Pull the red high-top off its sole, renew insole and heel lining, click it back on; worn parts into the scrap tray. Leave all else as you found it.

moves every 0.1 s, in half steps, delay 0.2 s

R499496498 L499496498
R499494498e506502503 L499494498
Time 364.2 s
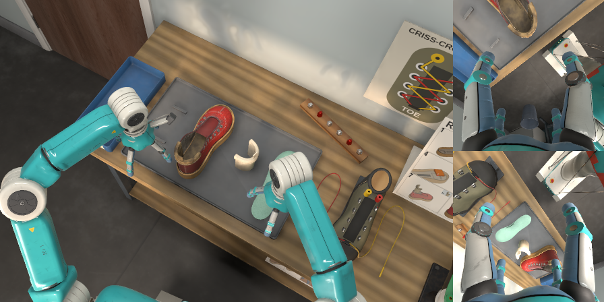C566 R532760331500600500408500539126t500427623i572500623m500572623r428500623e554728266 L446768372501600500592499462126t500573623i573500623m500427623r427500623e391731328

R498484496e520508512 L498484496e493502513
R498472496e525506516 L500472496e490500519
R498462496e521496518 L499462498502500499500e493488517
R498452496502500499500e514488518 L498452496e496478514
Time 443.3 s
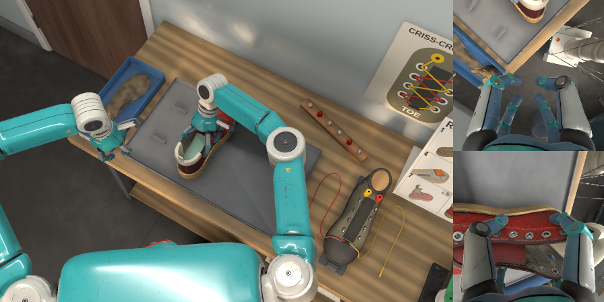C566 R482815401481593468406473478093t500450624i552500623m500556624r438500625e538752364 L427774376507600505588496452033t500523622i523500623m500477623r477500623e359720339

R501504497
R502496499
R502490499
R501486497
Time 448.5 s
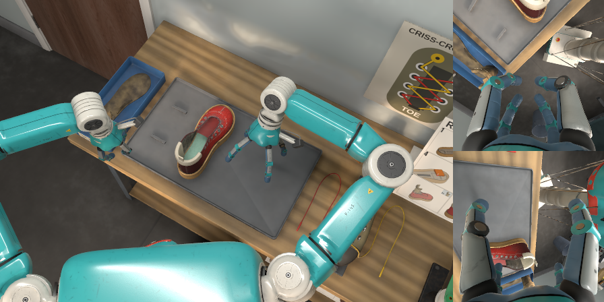C566 R521774370482593468406474477126t500420619i580500619m500580619r420500619e587726342 L427775376507600505588496452033t500523622i523500623m500477623r477500623e359720339

hold
hold
hold
hold
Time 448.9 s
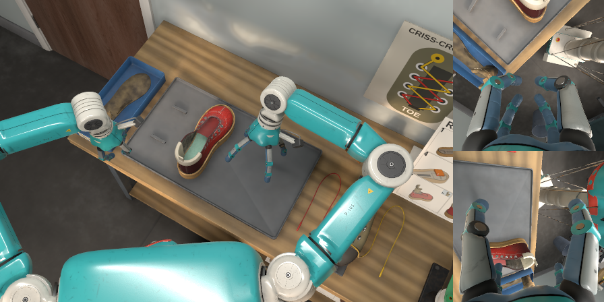C566 R521774370482593468406474477126t500420619i580500619m500580619r420500619e587726342 L427775376507600505588496452033t500523622i523500623m500477623r477500623e359720339

hold
hold
hold
hold
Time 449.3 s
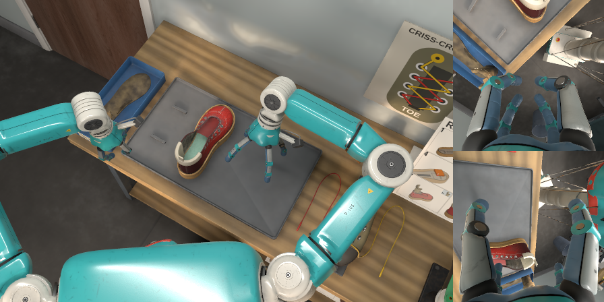C566 R521774370482593468406474477126t500420619i580500619m500580619r420500619e587726342 L427775376507600505588496452033t500523622i523500623m500477623r477500623e359720339

done
